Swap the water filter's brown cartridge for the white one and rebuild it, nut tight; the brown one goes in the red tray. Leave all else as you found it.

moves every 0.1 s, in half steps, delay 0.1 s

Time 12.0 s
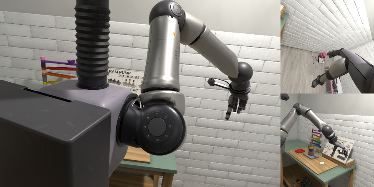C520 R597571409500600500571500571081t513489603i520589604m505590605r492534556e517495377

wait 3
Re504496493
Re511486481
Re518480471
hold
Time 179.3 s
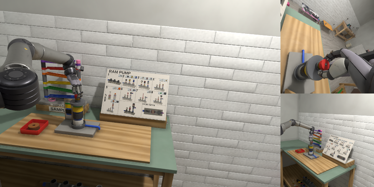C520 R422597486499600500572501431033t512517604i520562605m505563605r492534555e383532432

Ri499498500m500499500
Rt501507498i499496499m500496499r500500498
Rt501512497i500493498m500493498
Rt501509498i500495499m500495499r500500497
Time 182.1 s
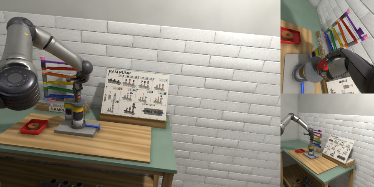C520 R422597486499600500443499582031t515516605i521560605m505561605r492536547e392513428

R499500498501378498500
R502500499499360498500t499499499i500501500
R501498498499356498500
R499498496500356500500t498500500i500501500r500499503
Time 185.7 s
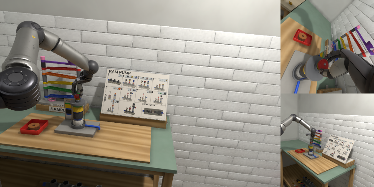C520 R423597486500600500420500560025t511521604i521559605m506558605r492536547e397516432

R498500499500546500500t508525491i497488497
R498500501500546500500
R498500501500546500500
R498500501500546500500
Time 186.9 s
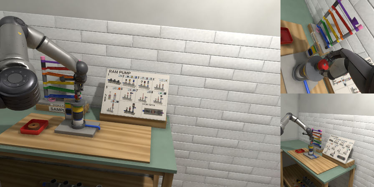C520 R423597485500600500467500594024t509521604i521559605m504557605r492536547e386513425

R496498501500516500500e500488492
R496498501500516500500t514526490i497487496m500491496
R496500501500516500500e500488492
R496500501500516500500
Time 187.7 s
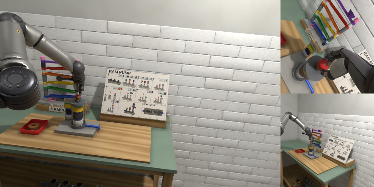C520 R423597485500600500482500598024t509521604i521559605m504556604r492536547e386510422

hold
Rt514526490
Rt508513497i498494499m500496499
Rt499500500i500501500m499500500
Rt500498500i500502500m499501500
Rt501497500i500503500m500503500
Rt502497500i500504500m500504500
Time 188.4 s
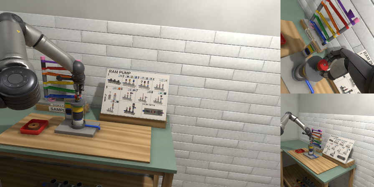C520 R423597486500600500482500598028t507518604i522561605m503558605r492536547e386510422

Rt503492500i500507500m500508500r500499502
Rt505493500i499504500m501506500r500499504
Rm501505500r500499504
Rt503499500r500499505
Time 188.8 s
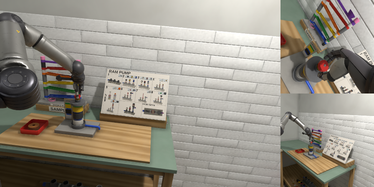C520 R423597486500600500482500598042t511511604i521566605m504565605r492535549e386510422

Ri499500500r500499505
R499488498e511482493
R499468498i500501500m501501500e522464482
R499444496t500491500i500510500m501510500r500500501e523452469
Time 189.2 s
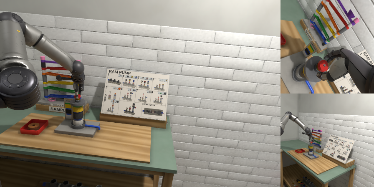C520 R423596486500600500482500598043t513511604i520566605m505567605r492534555e386510422

R497428490500496500500t500489500i500512500m500512500e518448460
R495416474500492500500e521440447
R495412456500488500500t500495500e513438432
R496414439500486500500
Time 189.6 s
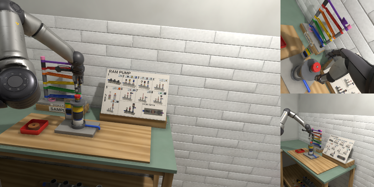C520 R422584484500600500480500598064t513501604i520578605m505578605r492534555e390501416

R496422431500486500500
R496436437500488500500
R496452452500492500500
R497470472500494500500
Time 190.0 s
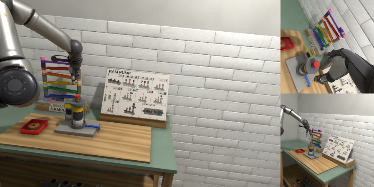C520 R422571473500600501472499596066t513500604i520578605m505579605r492534555e390492403

R496484486
hold
hold
hold
hold
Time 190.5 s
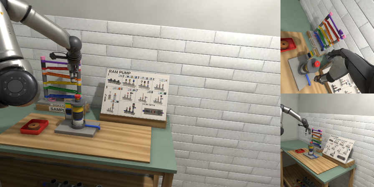C520 R422568470500600501470499595066t513500604i520578605m505579605r492534555e389491398

R500500500
R498500501
hold
hold
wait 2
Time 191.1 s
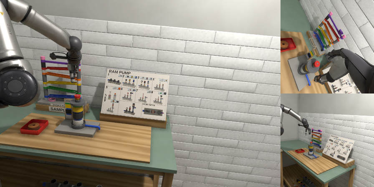C520 R422568470500600501470499595066t513500604i520578605m505579605r492534555e389491399

hold
hold
hold
hold
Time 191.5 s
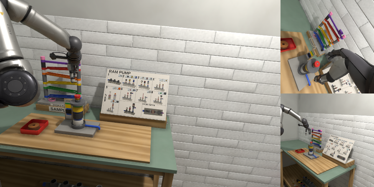C520 R422568470500600501470499595066t512500604i520578605m505579605r492534555e389491399

hold
hold
hold
hold
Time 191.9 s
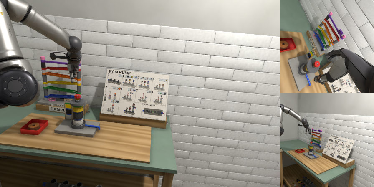C520 R422568470500600501470499595066t513500604i520578605m505579605r492534555e389491399

done
